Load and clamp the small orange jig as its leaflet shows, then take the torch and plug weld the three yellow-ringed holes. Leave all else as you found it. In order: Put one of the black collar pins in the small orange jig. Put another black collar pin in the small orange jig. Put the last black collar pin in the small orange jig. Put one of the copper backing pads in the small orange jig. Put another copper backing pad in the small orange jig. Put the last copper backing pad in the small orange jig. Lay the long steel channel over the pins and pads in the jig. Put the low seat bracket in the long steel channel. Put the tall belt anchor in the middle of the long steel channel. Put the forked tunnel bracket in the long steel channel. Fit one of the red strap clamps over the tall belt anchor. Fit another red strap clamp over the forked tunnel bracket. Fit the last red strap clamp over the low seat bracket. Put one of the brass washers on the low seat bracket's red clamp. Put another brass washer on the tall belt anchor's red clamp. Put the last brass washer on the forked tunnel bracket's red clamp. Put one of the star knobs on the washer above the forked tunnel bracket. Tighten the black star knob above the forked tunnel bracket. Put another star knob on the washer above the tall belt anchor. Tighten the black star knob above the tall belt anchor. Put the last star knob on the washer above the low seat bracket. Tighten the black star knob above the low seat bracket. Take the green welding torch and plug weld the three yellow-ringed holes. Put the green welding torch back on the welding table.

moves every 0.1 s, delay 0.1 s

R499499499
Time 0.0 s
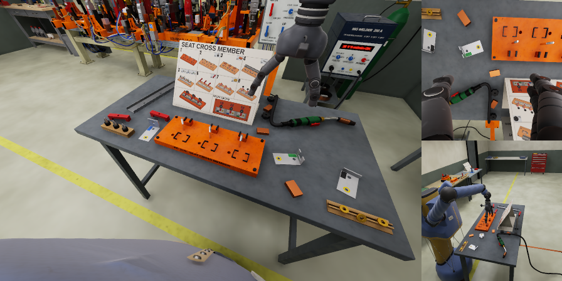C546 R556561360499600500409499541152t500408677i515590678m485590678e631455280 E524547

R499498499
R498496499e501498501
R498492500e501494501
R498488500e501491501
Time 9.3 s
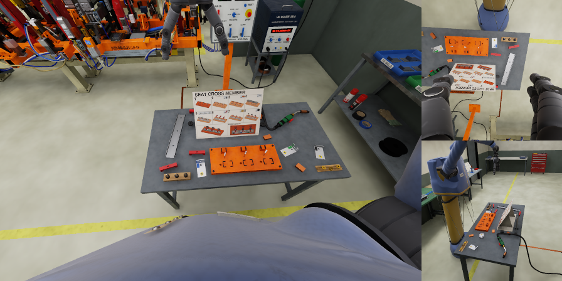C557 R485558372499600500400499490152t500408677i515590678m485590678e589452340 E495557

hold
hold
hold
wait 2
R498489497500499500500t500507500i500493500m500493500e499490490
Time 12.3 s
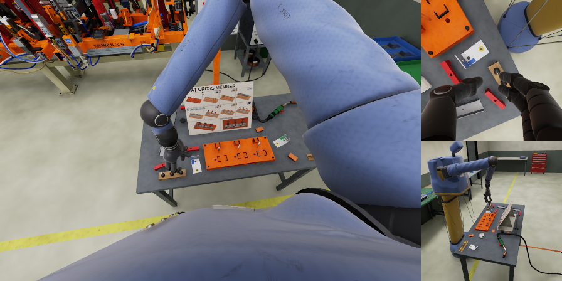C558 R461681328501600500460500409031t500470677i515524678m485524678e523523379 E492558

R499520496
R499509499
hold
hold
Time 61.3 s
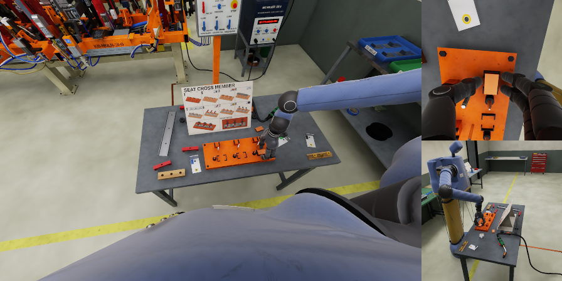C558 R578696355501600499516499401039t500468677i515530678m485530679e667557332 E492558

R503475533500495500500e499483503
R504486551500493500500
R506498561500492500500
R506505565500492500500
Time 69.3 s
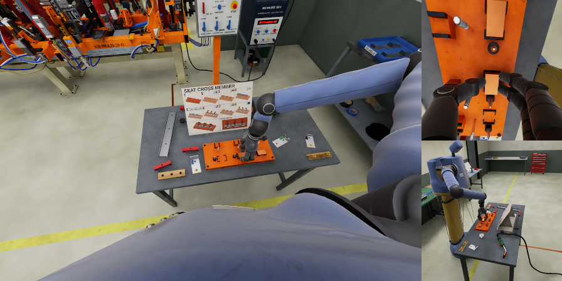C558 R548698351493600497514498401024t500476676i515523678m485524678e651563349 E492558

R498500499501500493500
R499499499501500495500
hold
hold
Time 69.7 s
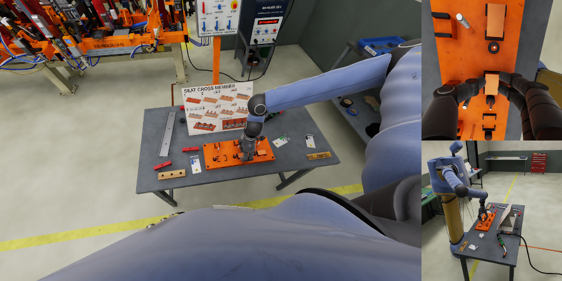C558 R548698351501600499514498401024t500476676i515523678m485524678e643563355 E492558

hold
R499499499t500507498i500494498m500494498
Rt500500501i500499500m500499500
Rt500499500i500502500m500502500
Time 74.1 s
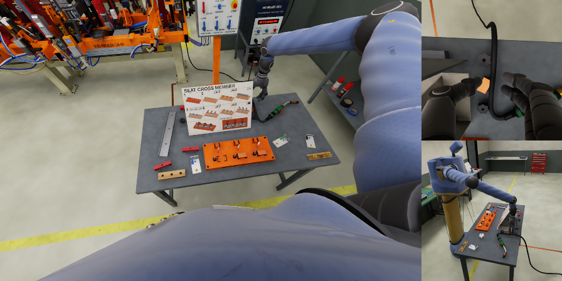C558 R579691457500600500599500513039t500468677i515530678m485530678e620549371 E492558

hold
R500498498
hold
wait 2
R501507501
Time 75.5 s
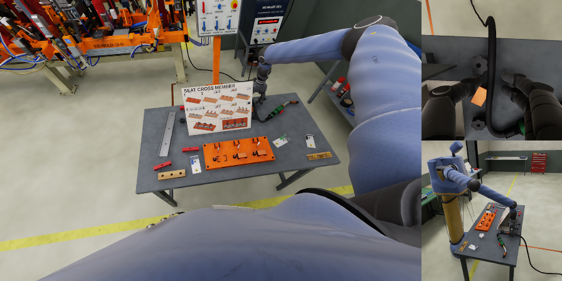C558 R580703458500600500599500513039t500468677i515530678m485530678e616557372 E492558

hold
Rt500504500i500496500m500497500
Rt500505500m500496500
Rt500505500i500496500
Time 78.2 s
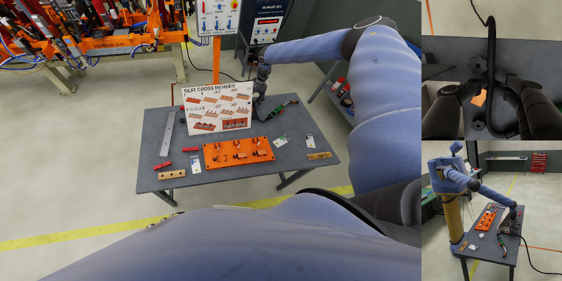C558 R580703458500600500599500513012t500480677i515515679m485515678e616557372 E492558

R515480500
R529488501
R537494502
R537498502
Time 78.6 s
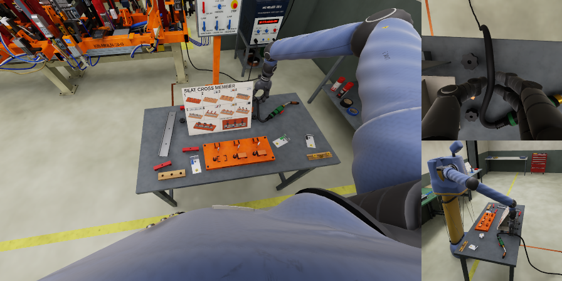C558 R588697459500600500599500513011t500481677i515515679m485515678e620552370 E492558

R531506501
R521512501
R510514500
R503513499
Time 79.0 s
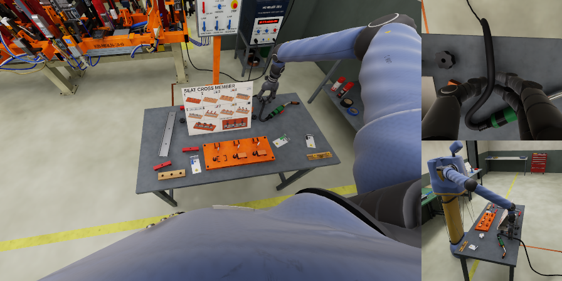C558 R599701460500600500599501512011t500481677i515515679m485514678e623554369 E492558

R500508499
hold
hold
hold
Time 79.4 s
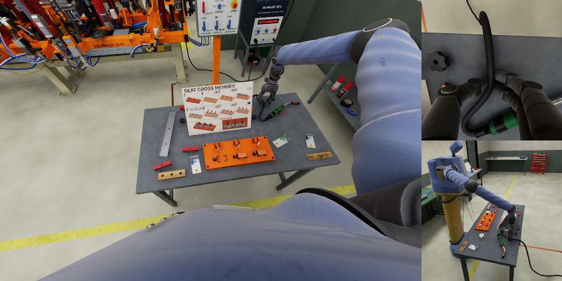C558 R600704460500600500599500512011t500481677i515515679m485513678e622557369 E492558

Rt500521491m500486494
Rt500513494i500491496m500493496
Rt500498498i500506499m500508499
Rt500487499i500516499m500518500
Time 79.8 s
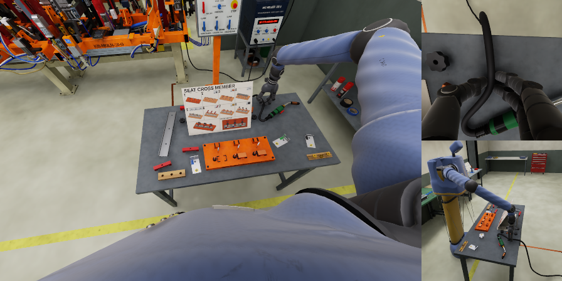C558 R600704460500600500599500512012t500480677i515516678m485514678e622557369 E492558

Rt500485500i500517500m500520501
Rt500487500i500514500m500514501
Rt500493500i500506500
Rt500497500
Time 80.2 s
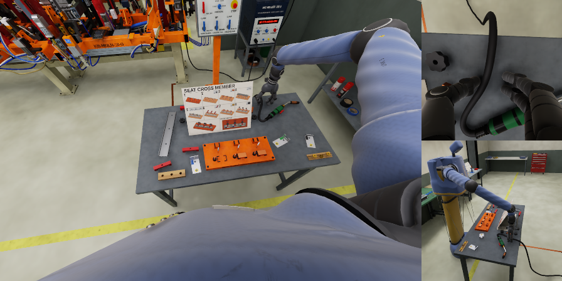C558 R600704460500600500599500512046t500463677i515532678m485532678e622557369 E492558

hold
Rt500501500
Rt500503500
hold
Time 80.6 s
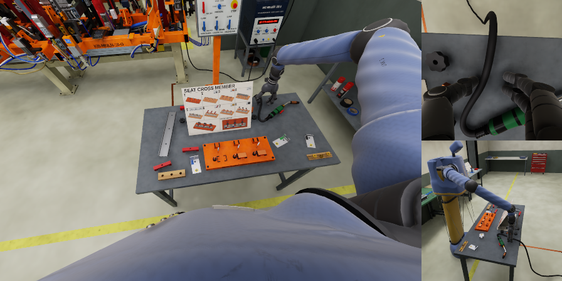C558 R600704460500600500599500512049t500461677i515533678m485533678e622557369 E492558

Rt500504500
Rt500504499
Rt500504499
R499498497t500504499
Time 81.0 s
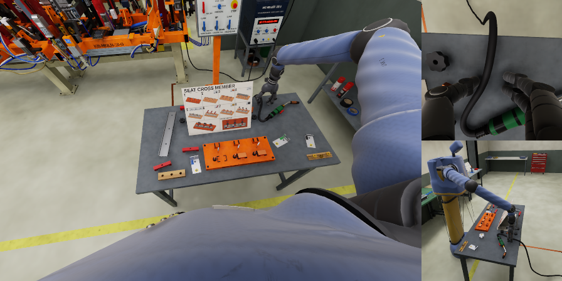C558 R600704460500600500599500513046t500464676i515533678m485533678e622557369 E492558

R499489497t500504500
R496479496500501500500
R484475490500507500500
R471477484500514500500t500503500
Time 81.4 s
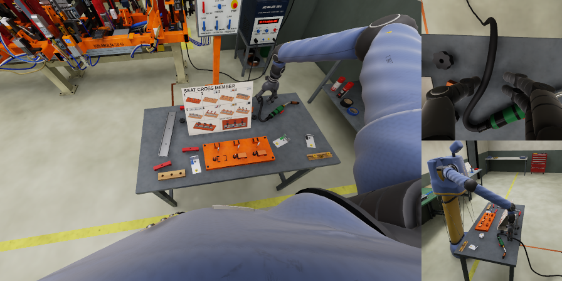C558 R599699459500600500599500511044t500466677i515533678m485533678e624554368 E492558

R460482478499520500500
R456486477499523500500t500499500
R458492480499521500500
R467498484500516500500
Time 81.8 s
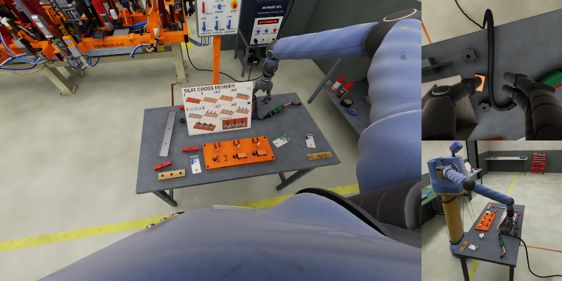C558 R583693451500600501598500482043t500468677i515533678m485533678e627551367 E492558

R481506490499509500500
R492510495
R498507498500501500500
R499501499
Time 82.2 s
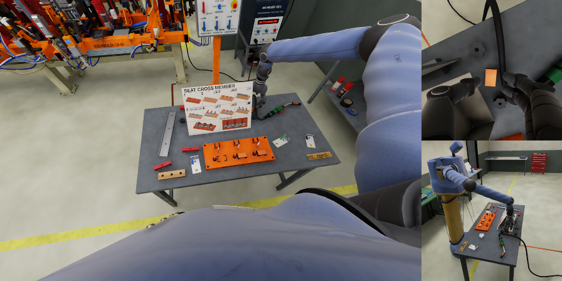C558 R576696448500600500596500470044t500466677i515533678m485533678e626554367 E492558

hold
hold
hold
hold
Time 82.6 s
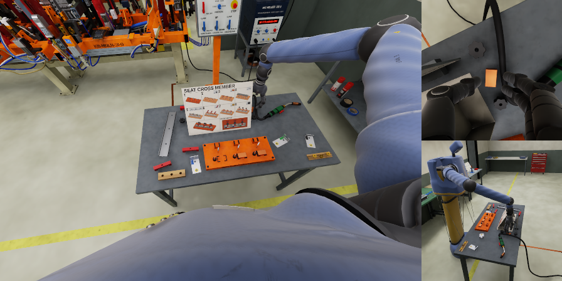C558 R576696448500600500595500470044t500466677i515533678m485533678e626554367 E492558

hold
hold
hold
R501486499500501500500t500492500i500508500m500508500
R504476501500503500500e502488498
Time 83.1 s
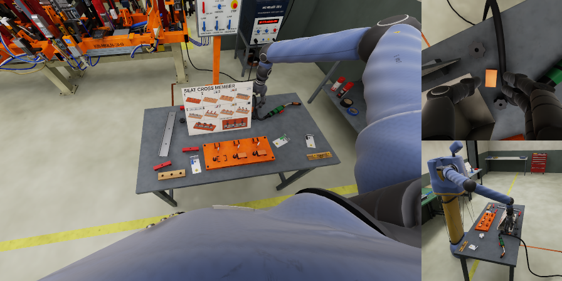C558 R576696448500600500595500470044t500466677i515533678m485533678e626554367 E492558

R515478508500513500500t500493500
R528489514499525500500
R539496521499534500500
R542500523500537500500
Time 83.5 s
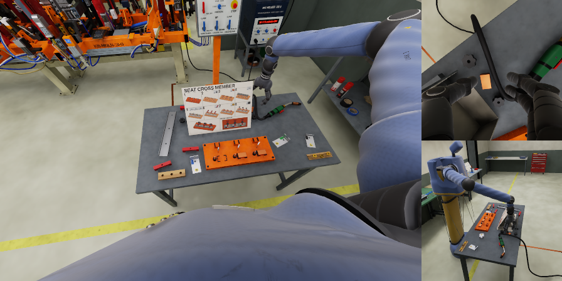C558 R585688453500600500585500447059t500459677i515540678m485540678e628551366 E492558

R534502517500539500500
R520500510501540500500
R500500498501540499500
R483499488500539499500
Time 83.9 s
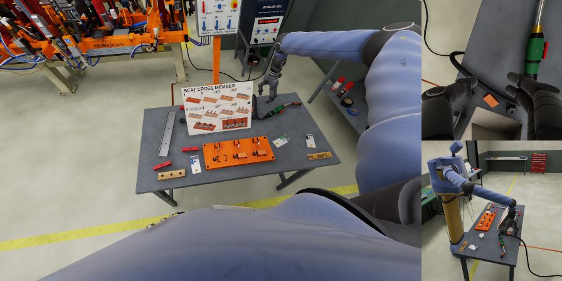C558 R597690459499600500542500409059t500458677i515541678m485540678e629557364 E492558

R467500479500538499500e499512500
R459501475500537500500
R460504475500533500500
R469507480499526500500
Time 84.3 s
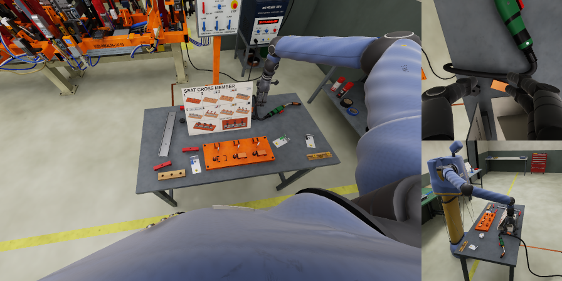C558 R583691451500600500489500401059t500458677i515541678m485540678e632562363 E492558

R482510488499515500500
R491513494500507500500
R497508498
R499502499
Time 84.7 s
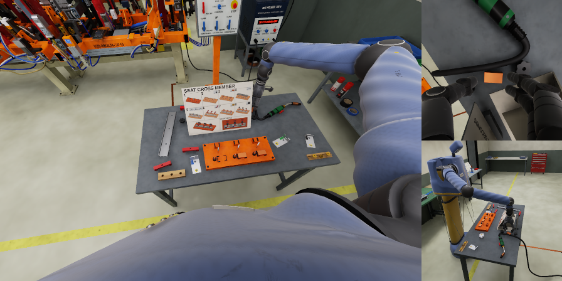C558 R577696447500600500469500405059t500458677i515541678m485540678e631567363 E492558

hold
hold
hold
R499505498
R499513497
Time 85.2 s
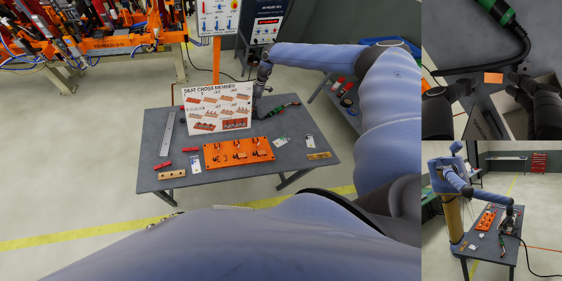C558 R577696447500600500470500405059t500458677i515541678m485540678e631568363 E492558

R499517497
R499515499
R498512499
R499509498
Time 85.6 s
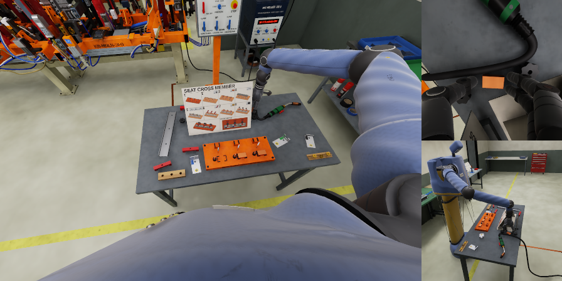C558 R577704447500600500470500405059t500458677i515541678m485540678e629571363 E492558

R499504499
R500500499
hold
R500499499500500500500
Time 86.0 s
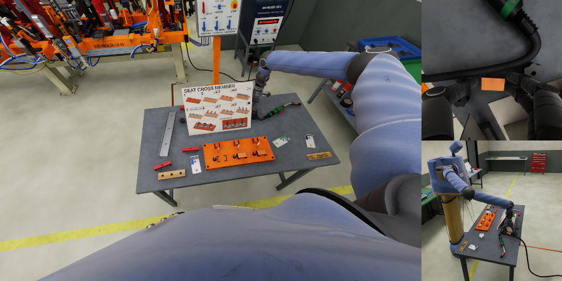C558 R577706447500600500470500405059t500458677i515541678m485540678e628573363 E492558

hold
hold
R499498499
R499497499
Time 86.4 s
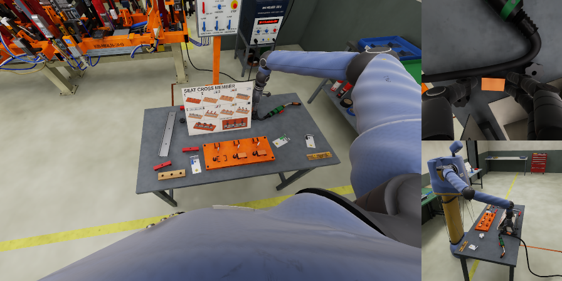C558 R577705447500600500470500405059t500458677i515541678m485541678e628573363 E492558

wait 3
R499497497t500505500i500495500m500495500
hold
R499498497t500505500m500495500
Rt500505500i500495500m500495500
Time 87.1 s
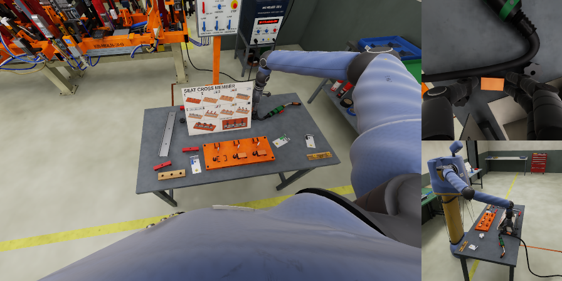C558 R577705446500600500470500405053t500461677i515538678m485538678e629572363 E492558

Rt500505500i500495500m500495500
Rt500505500m500495500
Rt500499500i500500501m500500499
Rt500507498i500496499m500495499
Rt500514496i500491497m500490497
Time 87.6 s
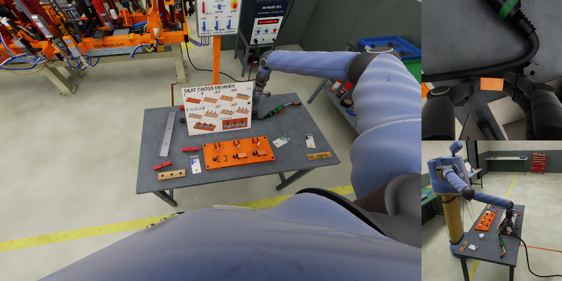C558 R576705446500600500470500405046t500465677i515534678m485535678e629573363 E492558

Rt500519494i500486496m500485496
hold
Rm500485497
Rt500517495
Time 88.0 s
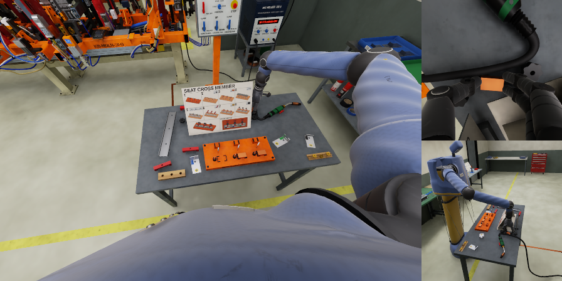C558 R576705446500600500470500405043t500467676i515532677m485534678e629573363 E492558

hold
hold
R499497500t500517495i500491498m500483496
Ri500498500m500481495
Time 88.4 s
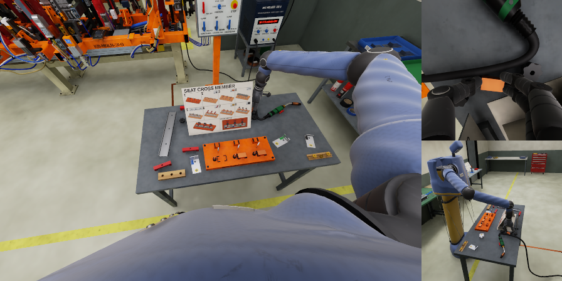C558 R576705446500600500470500405038t500469676i515524676m485535678e629573363 E492558

R499498499
hold
hold
R500486499
R501474501
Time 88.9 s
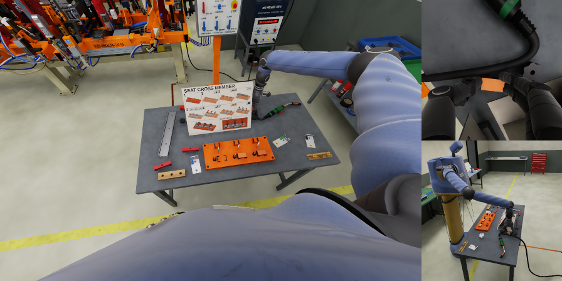C558 R576705446500600500470500405037t500469676i515524676m485535678e629572363 E492558

R509466512500504500500e499484503
R518468519500510500500
R529477504500519500500
R534490478500526500500
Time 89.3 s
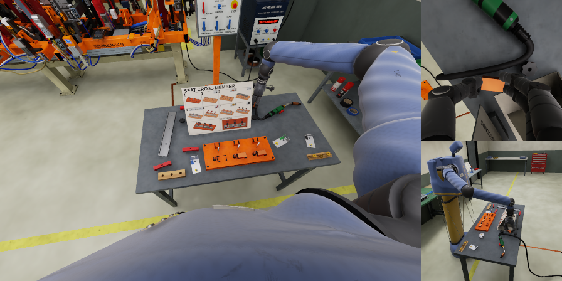C558 R580694451500600500464500407037t500470676i515524676m485535679e630566363 E492558

R531496452500526500500
R521496439500522500500i500499500m500479494
R515496433500519500500e545500460
R513497433499519500500e541499460
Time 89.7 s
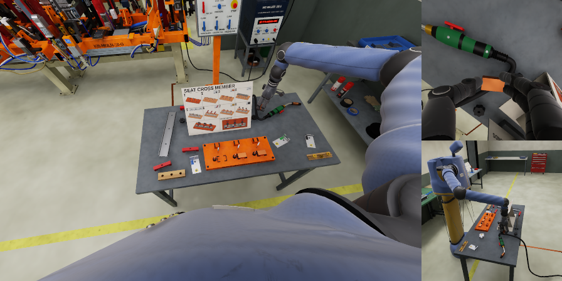C558 R592691435500600501434501425037t500470676i515524676m485535678e648567350 E492558

R513498435499519501500e537499461
R512502439499517501500
R510513453499513501500
R506524469498508501500
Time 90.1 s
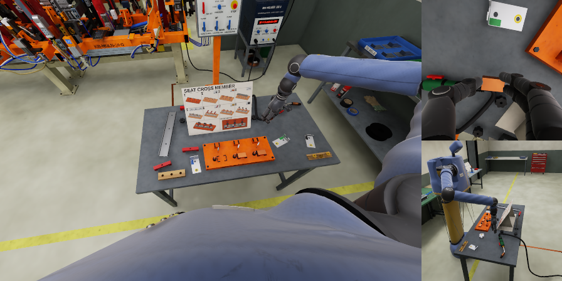C558 R598691409500600501416501445037t500470676i515524676m485535678e665566333 E492558

R502524486499504500500
R500519495
R498512499i500500501
R499507498
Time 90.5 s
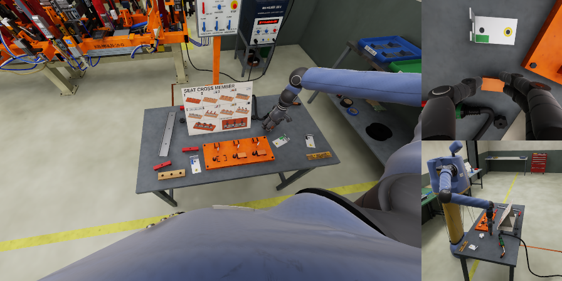C558 R600701401500600500412500452037t500470676i515524676m485535678e667570329 E492558

R499504498
R499504498
hold
R499499500
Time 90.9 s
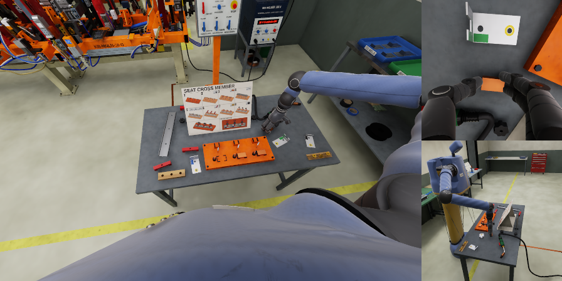C558 R600705401500600500412500452037t500470676i515524677m485535678e666571330 E492558

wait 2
R499498499500500500500
hold
R499499499t500508498m500489497
Rt500501500m500499500
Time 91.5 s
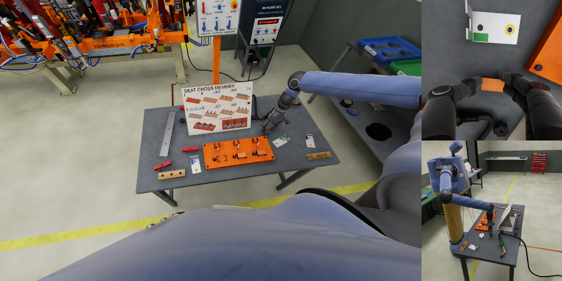C558 R600705401500600500412500452037t500470676i515524677m485535678e666572330 E492558

Rt500498500i500502500m500501500
Rt500497500i500503500m500503500
Rt500497500i500505500m500504500
Rt500492500i500514501m500507500
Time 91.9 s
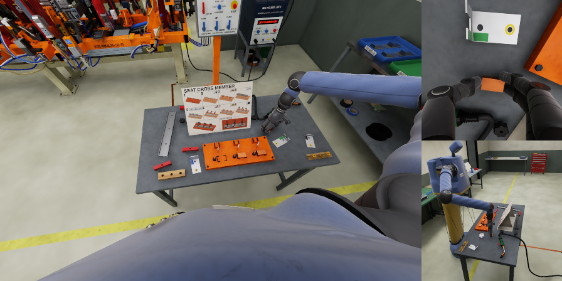C558 R600705401500600500412500452041t500467676i515525677m485537679e666572330 E492558

Rt500491500i500518501
Rm500502499
Ri500507500
Ri500501500
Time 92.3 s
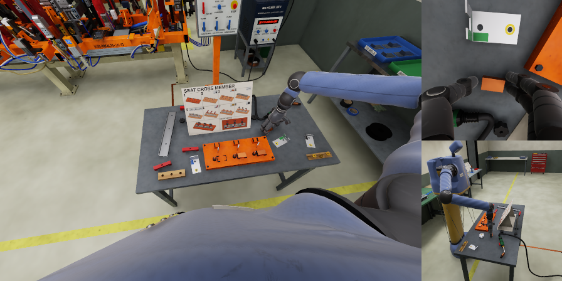C558 R600705401500600500412500452060t500459676i515541678m485543679e666572330 E492558

Rm500499500
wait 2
R499488499t500504500i500496500m500495500
R499478499500497500500
R499476499500487500500t500504500i500496500m500495500e503488499
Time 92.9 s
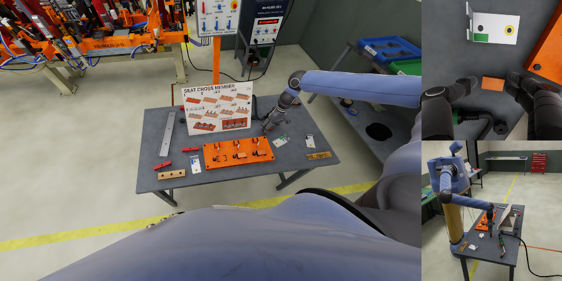C558 R600702401500600500412500452058t500459676i515540678m485540678e666571330 E492558

R500481499500476500500t500504500i500496500m500495500e501490501
R500487500500469500500t500504500i500496500m500495500e500492502
R500491500500466500500t500504500i500496500e499493503
R499493500500464500500t500500501i500500501m500499500
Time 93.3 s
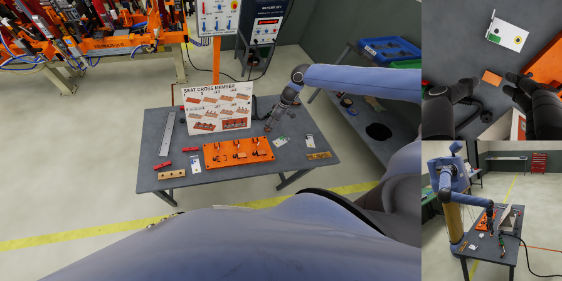C558 R600696401500600500435500424048t500464676i515536678m485534678e668566329 E492558

R499492500500464500500t500504499i500497499m500497499
R499493499500464500500t500501500i500498500m500499500
R499493500500464500500t500504499i500497499m500498499
R499493501501465500500t500506499i500495500m500495500
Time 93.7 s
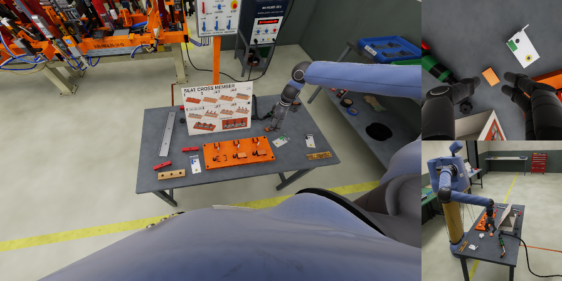C558 R600693402499600500482500402043t500466676i515534678m485532677e668564330 E492558

R499494501501465500500t500499501i500499501m500501501
R499497500500468499500e499495502
R499501499500474499500t500496501
R499507499500484500500i500501500
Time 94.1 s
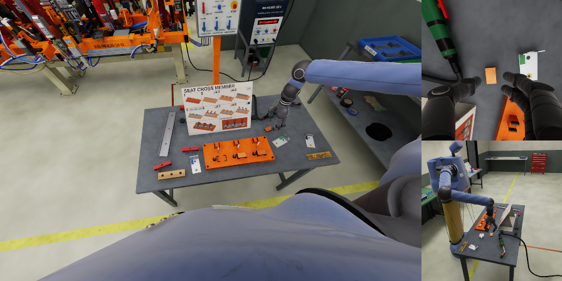C558 R600693402500600500530500405042t500467677i515532678m485532678e667563330 E492558

R499511499
hold
R500501499
hold
